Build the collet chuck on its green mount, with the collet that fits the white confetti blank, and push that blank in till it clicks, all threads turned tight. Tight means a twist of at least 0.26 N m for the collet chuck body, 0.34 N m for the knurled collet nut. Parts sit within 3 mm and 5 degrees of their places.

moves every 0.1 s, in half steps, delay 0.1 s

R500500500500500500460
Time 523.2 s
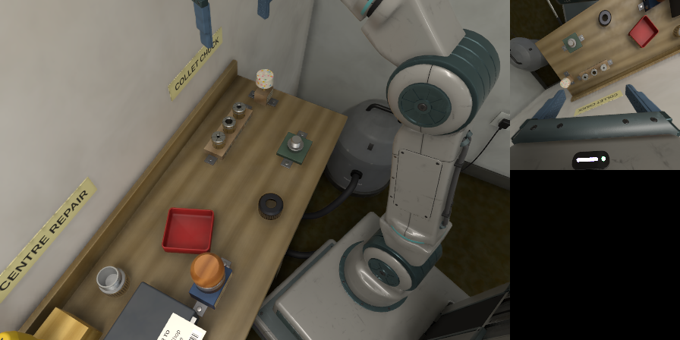C558 R495592378501600500424500434110e555570325

R494506492
R486516478
R473530457500496500500
R460544437500492500500
R450554424500486500500
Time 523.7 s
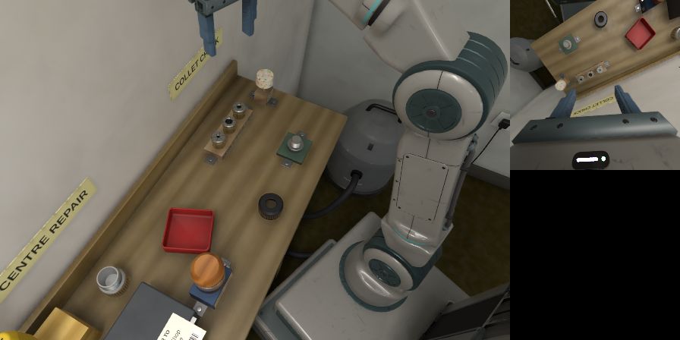C558 R490598370501600500426501432070e557569321

R444558415501484502500
R443560413499484503500
R443562413499482503500
R443562413500482500500
R443562413500482500500
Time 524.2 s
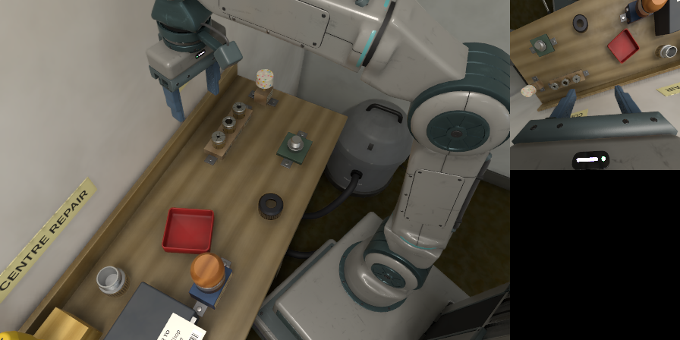C558 R476613348500600500437500422070e557568316

R443562413498482501500
R444562415498482501500
R444562415500484500500
R442562414500484500500
R443562413498482501500
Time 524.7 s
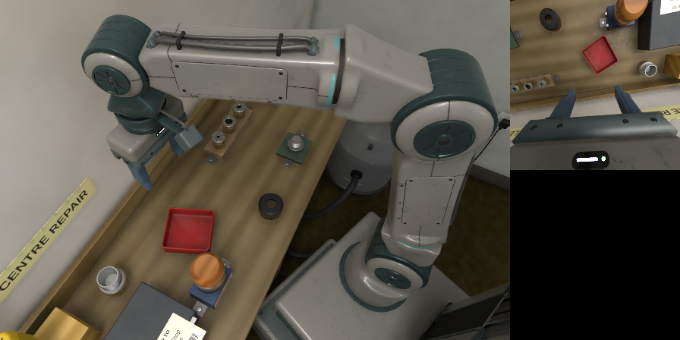C558 R461629326500600500450500414070e548570315

R443562413498482501500
R443562413501482502500
R443562413501484502500
R445560417498484501500
R447558421498486501500
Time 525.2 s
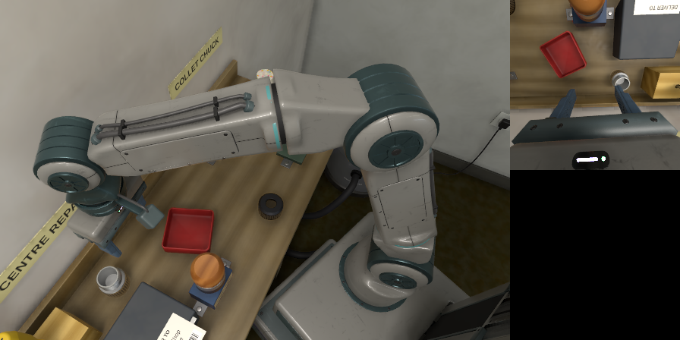C558 R447645304500600500463500407070e534576314

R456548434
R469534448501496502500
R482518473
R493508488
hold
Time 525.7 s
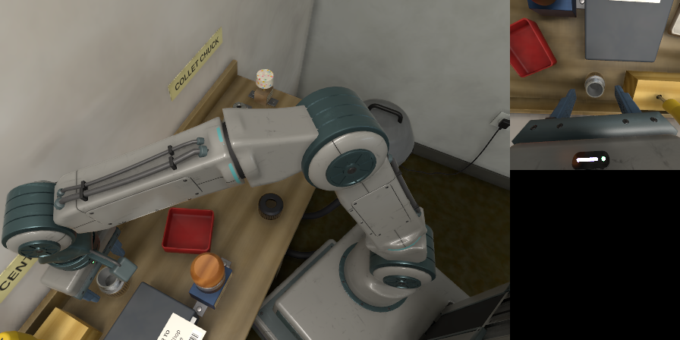C558 R440653293500600500467500405070e525581312

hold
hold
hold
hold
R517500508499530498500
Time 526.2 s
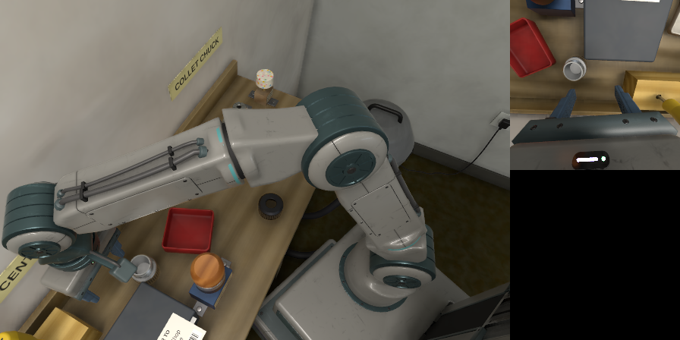C558 R440653293500600500467500406070e525580312

R532500514499564498500
R545500518500594500500
R549500518500606500500
R547500519500600500500
R542498517500580500500
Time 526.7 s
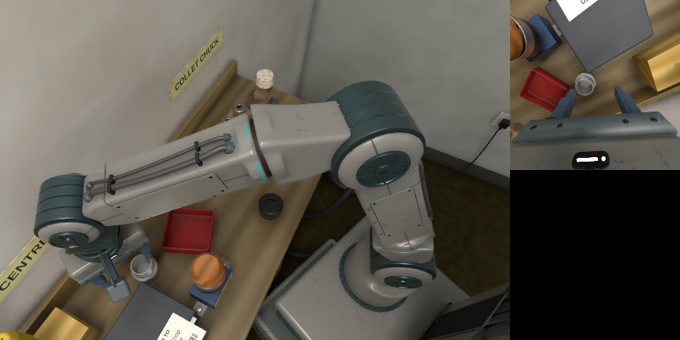C558 R450653297500600500412500453070e535575309

R524500511500548500500
R511500504
hold
hold
R495518504
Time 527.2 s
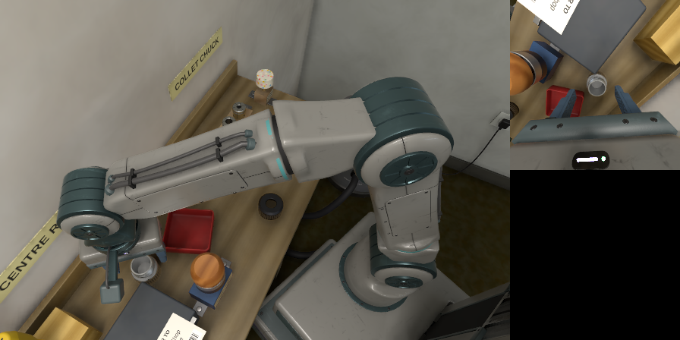C558 R453653298500600500404500473070e538573309

R492540508
R492564508
R497574503
R498566501
R499548498
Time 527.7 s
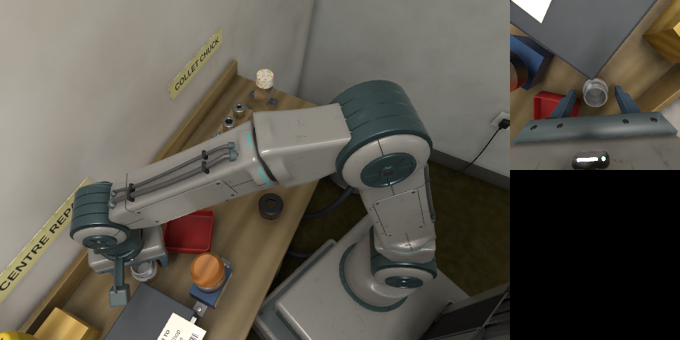C558 R452668300500600500404500472070e533576309

R500524500
hold
R500500500
hold
R500500500500500500460
R500500500500500500460
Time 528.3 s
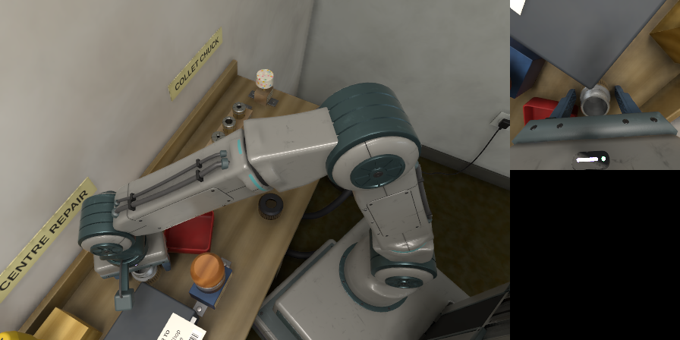C558 R452671300500600501404500472065e532576309

R500500500500500500460
R500500500500500500490
R500496500500500500490
R500482500500500500490
R501462502
R501430502
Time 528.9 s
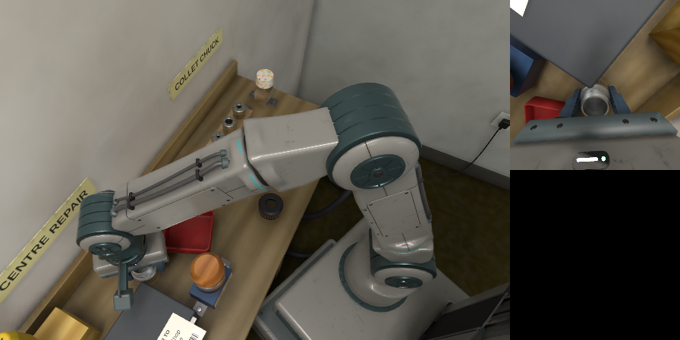C558 R452668300500600501404500472049e533576309

R503404501
R504388505
R510388513500496500500
R527406538500480500500
R548430562500458500500
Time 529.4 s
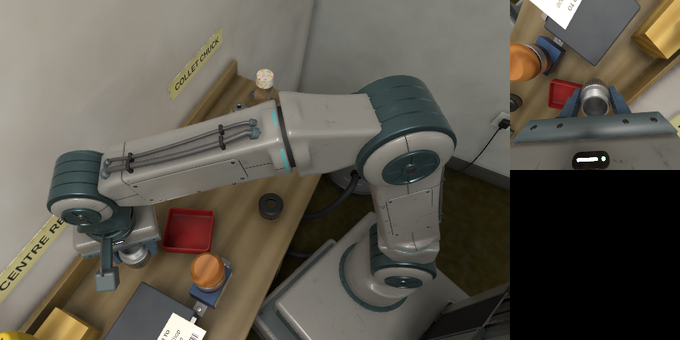C558 R454643303500600500405500467049e541572309

R566460583500428500500
R573484589500404500500
R575500590502392499500
R576502587502388499500
R578504586502388499500
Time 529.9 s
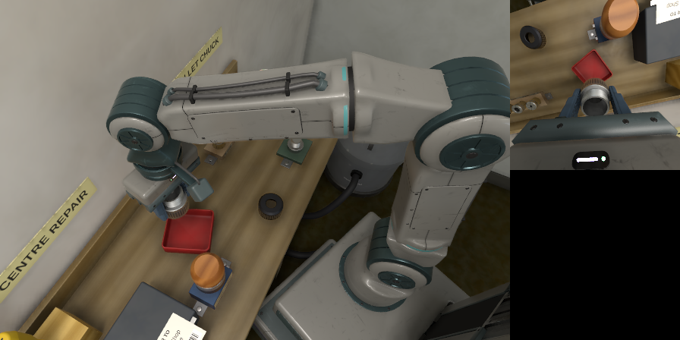C558 R472639324500600500458499409049e558568310

R580504585502388499500
R581504583502388499500
R582504580502386499500
R584504579502386499500
R586504579500386500500
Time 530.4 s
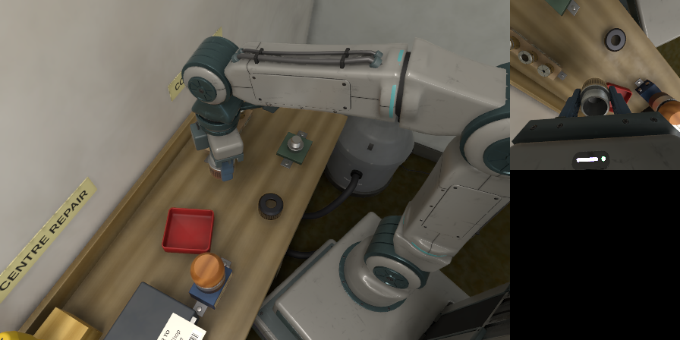C558 R493641345500600500552500415049e570566307

R589504577500388500500
R591504574502388499500
R592504572502388499500
R591504570502390499500
R589504566502406499500
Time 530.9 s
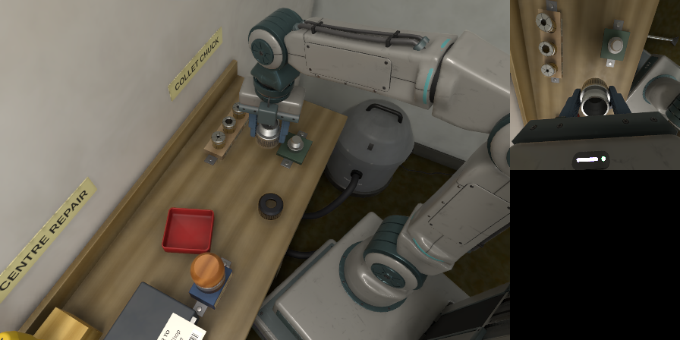C558 R516643364500600499600500495049e578566305

R582502560502426499500
R565500544500456500500
R543500529500480500500
R522498515
hold
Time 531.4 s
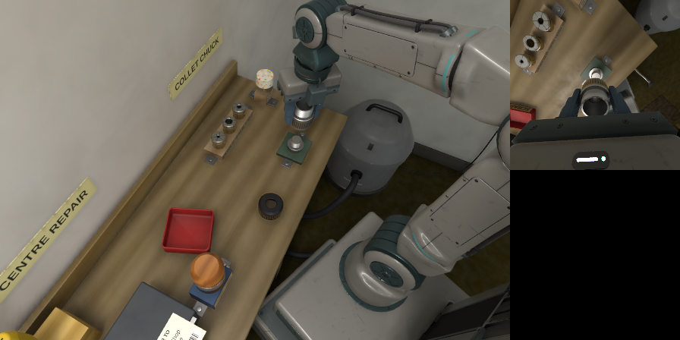C558 R530644374500600500595500531049e580566304

hold
hold
R498516501
R498536501
R497560503
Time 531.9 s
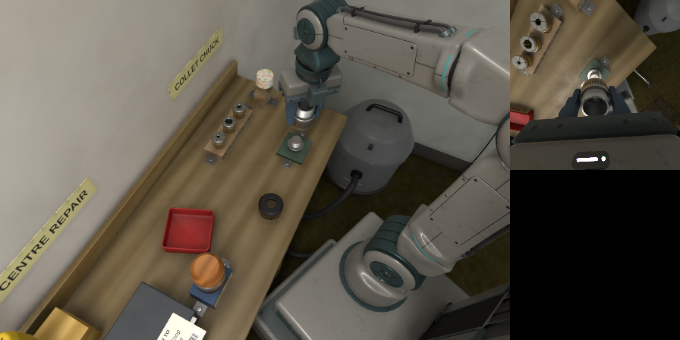C558 R530647375500600500595500531049e579566305

R499570503
R500562500
R499544498
R500528500
R500522500
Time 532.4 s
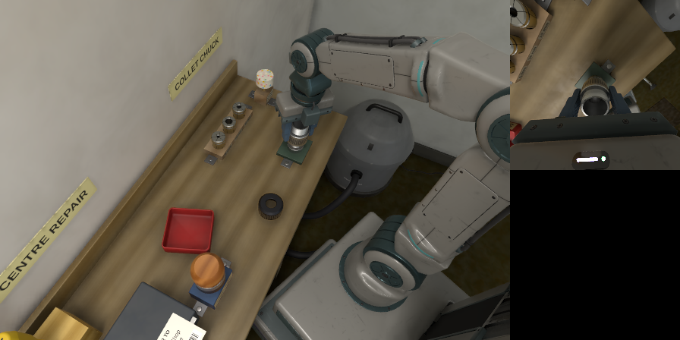C558 R530661375500600500595500531049e575566309

hold
hold
R501506502500514500500
R501502502500534500500
R501500502500568500500
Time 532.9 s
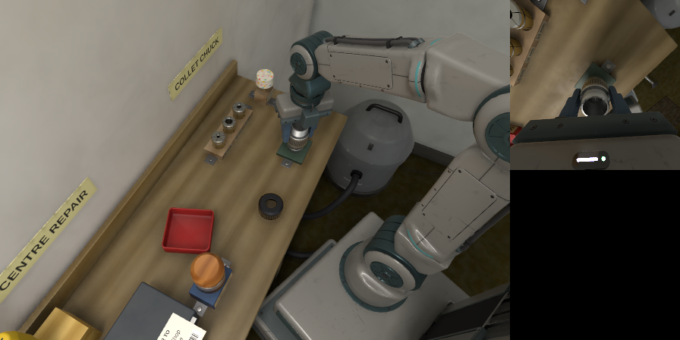C558 R530661375500600500598500521049e575566309

R501500502500598500500
R501500502500614500500
R501500502500616500500
R500500500501616502500
R498500501501616502500
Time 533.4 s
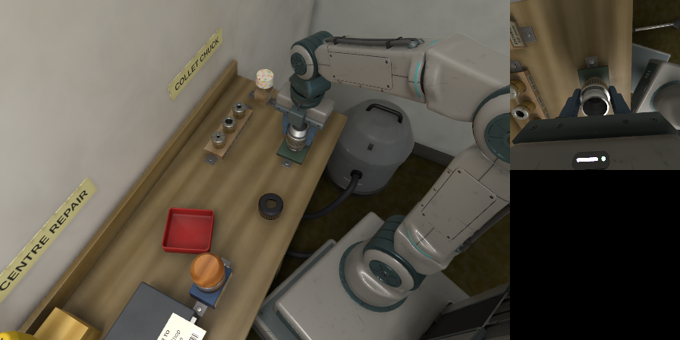C558 R530661375500600500575499434049e575566309

R499500503501618502500
R499500503501616502500
R499500503501616502500
R499500503501616502500
R499500503501616502500
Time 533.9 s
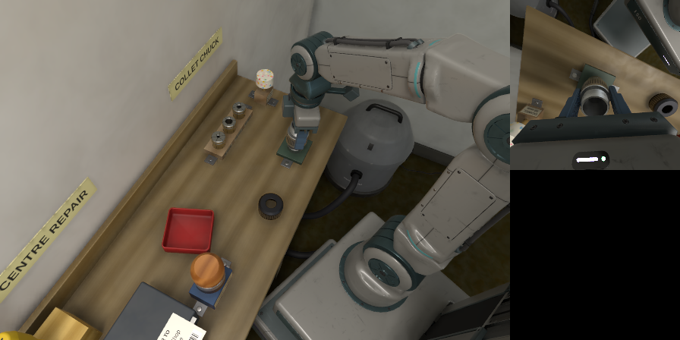C558 R530662374500600500483500401049e574566308

R499500503501616502500
R499500503501616502500
R500500504501614502500
R500500504501614502500
R500500504501616502500
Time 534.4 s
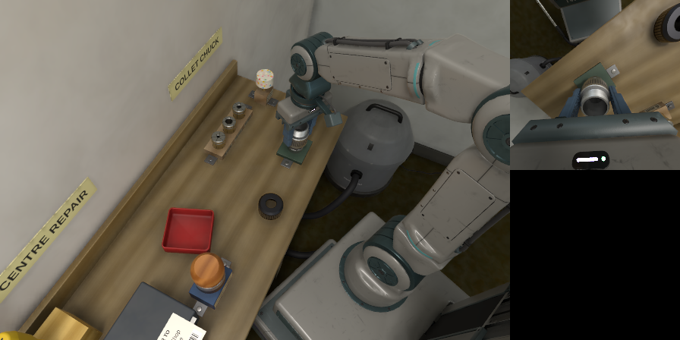C558 R530662374500600500408500462049e574566308

R500500504501616502500
R500500504501616502500
R500500504501616502500
R500500504501616502500
R500500504501616502500
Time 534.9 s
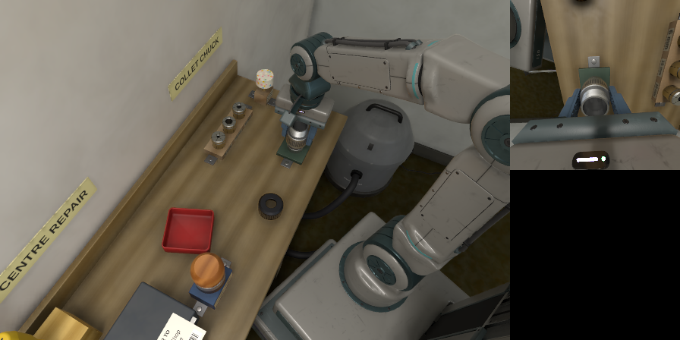C558 R530662374500600500419500558049e574566308

R502500504501616502500
R502500504501616502500
R502500504500612500500
R502500504500596500500
R502500504500574500500
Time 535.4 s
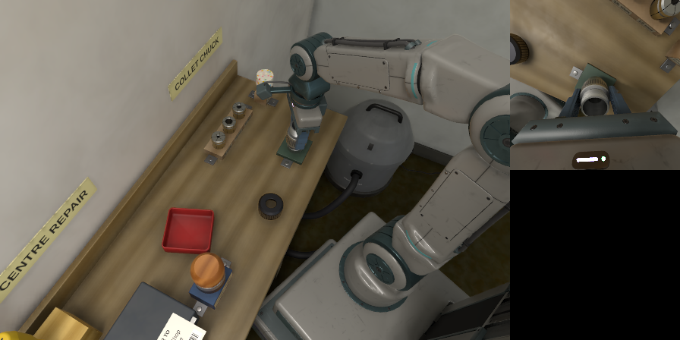C558 R530662374500600500502500600049e573566308

R502500504500542500500
hold
hold
hold
R501498502500500500500
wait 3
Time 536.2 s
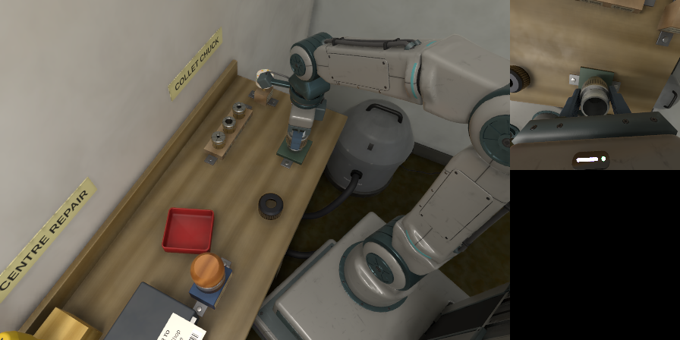C558 R530662375500600500521500598049e573566308

R500498500500500500500
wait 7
R501498502500484500513
R501502502502462499500
R501502502502430499500
R500502500500402500500
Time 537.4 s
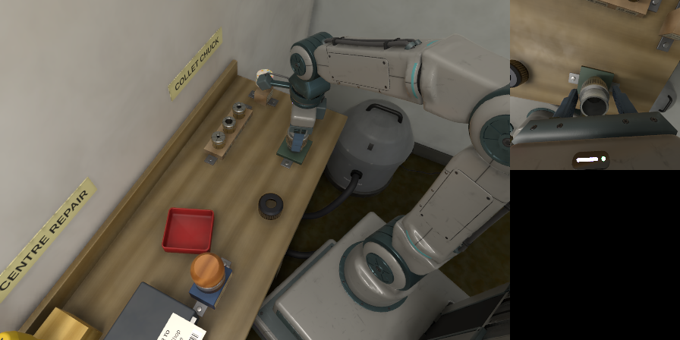C558 R530662375500600500504500600062e573566308

R500500500500388500500
R501500502500386500500
R500500500500384500500
R500500500500384500500
R500500500500384500500
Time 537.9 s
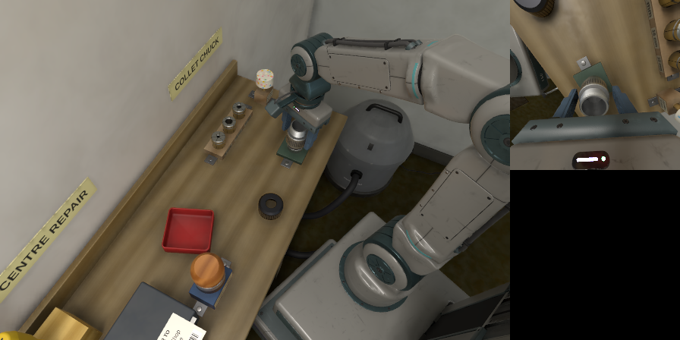C558 R530662375500600500419500559062e574566308

R502500499502384499500
R500500500502384499500
R500500500500384500500
R501500502499384498500
R500500500501384497500
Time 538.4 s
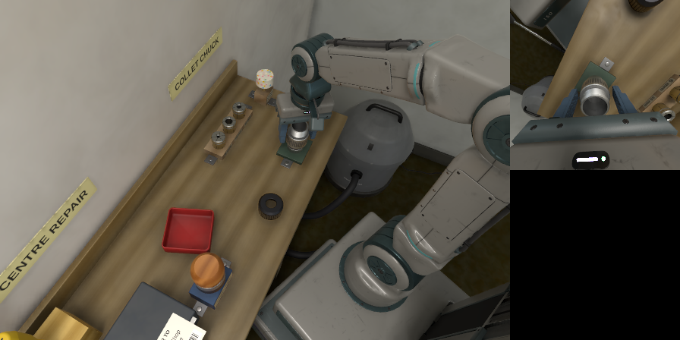C558 R530662375499600500407499462062e574566308

R499500498502384499500
R500500500500386500500
R501500502500386500500
R500500500500384500500
R499500498500384500500
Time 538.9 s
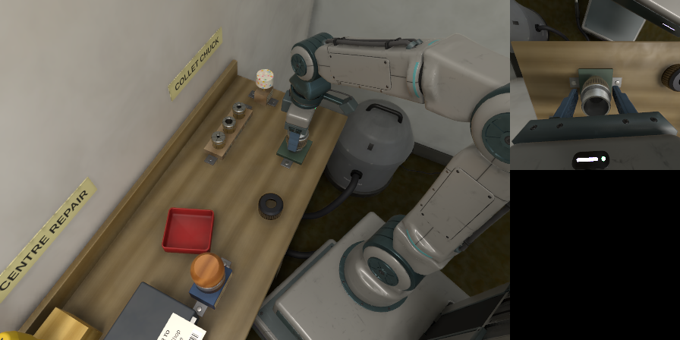C558 R530662375500600500483500401062e574566309

R500500500502384499500
R501500502502384499500
R500500500500384500500
R500500500500384500500
R500500500502384499500
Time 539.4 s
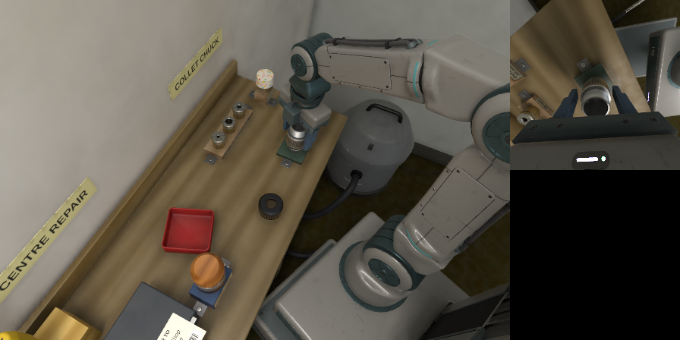C558 R530662375500600499575500434062e574566309

R502498499502384499500
R500498500500388500500
R501500502500406500500
R500500500500428500500
R500500500500458500500
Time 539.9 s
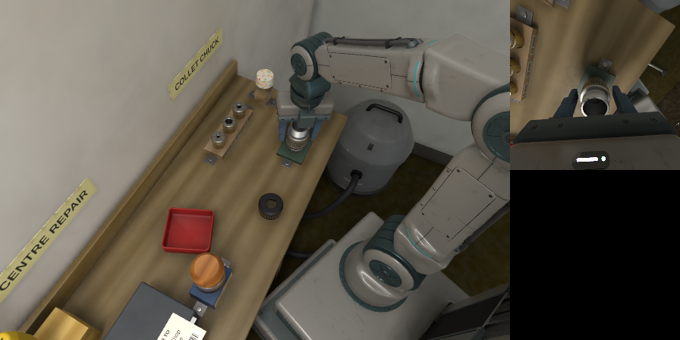C558 R530662375500600500598500520062e574566309

R500500500
hold
hold
R500500500500516500460
R500500500500536500460
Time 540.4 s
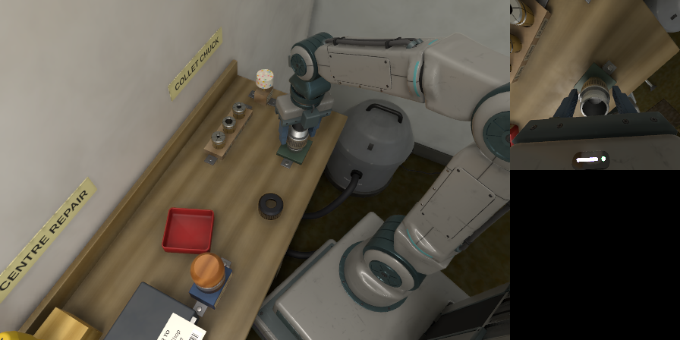C558 R530662375500600500595500531062e574566309

R499500498500568500460
R500500500500596500490
R500500500500612500490
R499500498500616500490
R497500499500616500500
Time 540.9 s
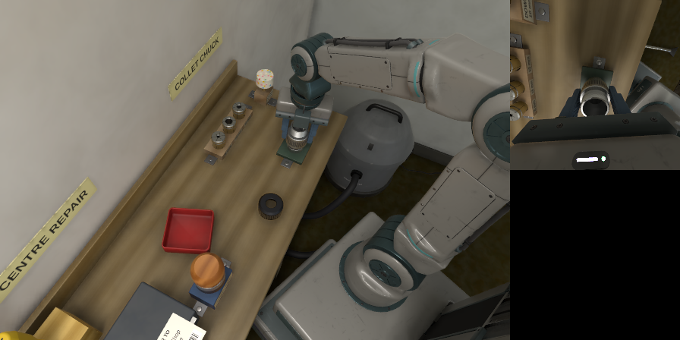C558 R530662375500600500592500460049e574566309

R497500499498616501500
R498500501498616501500
R498500501498616501500
R496500502498616501500
R496500502499616503500
